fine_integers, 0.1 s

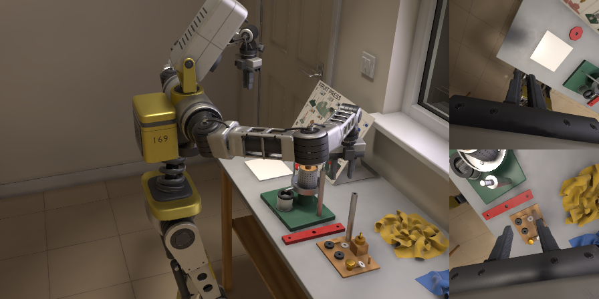R 465 -256 232, 0 1 -100, 98 -20 0, 42. L 370 335 322, 0 0 -100, 33 -94 0, 12. Base. Camera -305 -1435 1074, 27 83 -48, 95 -31 -1
46505,-25617,23223,-24312,-19859,-82,4205,36989,33482,32238,30957,5293,-36,1239,0,0,0

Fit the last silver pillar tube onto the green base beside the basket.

47710,-29535,23023,-25157,-18781,-84,4205,36961,33481,32238,30960,5295,-37,1239,0,5,3
